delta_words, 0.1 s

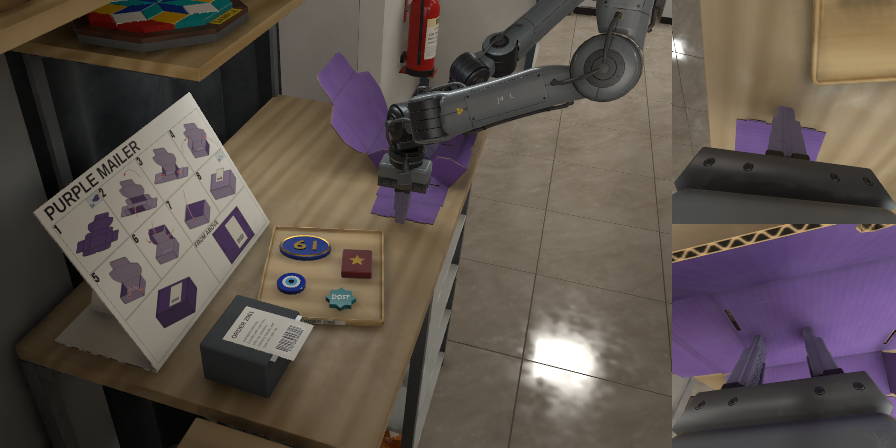R 234 753 1379, -32 94 10, -30 0 -95, 50. L 140 744 1075, -1 100 -1, -95 0 30, 0. Base. Camera 771, 1 58 81, 100 -1 0

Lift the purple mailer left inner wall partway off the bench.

R right 1 down 11 away 1 tipaway 0 open 1 L right 1 down 1 open 1 B500500500
